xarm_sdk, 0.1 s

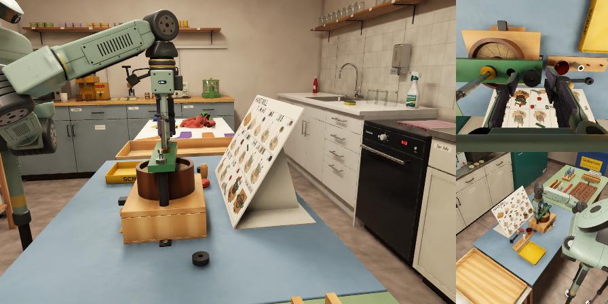R 597 -229 198, -1 0 -100, 11 99 0, 49. Base. Camera 545 -1021 337, 25 94 -25, 96 -26 -1
arm.set_servo_cartesian([597.2, -229.5, 198.1, -179.8, -0.3, 173.5])
arm.set_gripper_position(347)
base.move(0.0, 0.0, 0.0)

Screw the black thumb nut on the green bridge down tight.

arm.set_servo_cartesian([597.1, -229.5, 198.1, -179.8, -0.2, 173.5])
arm.set_gripper_position(177)
